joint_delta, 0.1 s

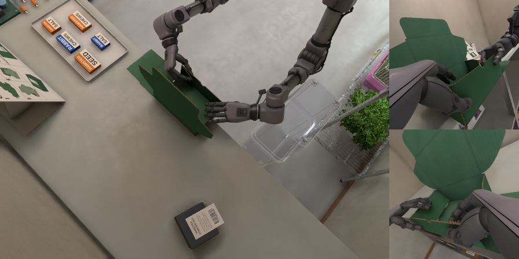R joints 3 -7 107 52 -74 18, 474 -20 910, -17 90 -39, 99 15 -8, 7, tips 15 37 123, 22 59 125, 5 58 125, -12 56 121, -29 54 109. L joints 3 15 107 71 -63 -36, 498 152 899, 16 -58 -80, -67 53 -52, 58, tips 35 -27 125, 25 -100 125, 5 -100 126, -16 -106 120, -41 -110 97. Torso joints 477. Base. Camera 975 252 1961, -31 -10 -95, -64 76 13

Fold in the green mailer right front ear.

R500503499506497498493t501507498i499493498m500496499r500498499l500500500 L500496494492493510485t498495499i500500500m500501500r501511503l500502501 B500500500
